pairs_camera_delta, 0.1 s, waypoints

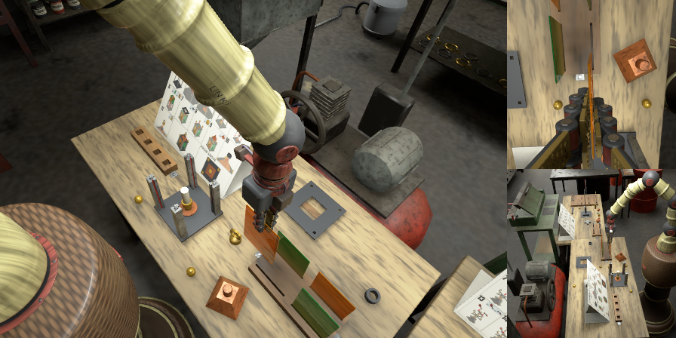R 19 119 686, -6 61 79, -75 50 -44, 2. Camera 863, 6 -61 -79

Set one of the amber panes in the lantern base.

position x=-35 y=-69 z=-12 rotation rx=+0.3 ry=-0.3 rz=+0.3 grip=-2
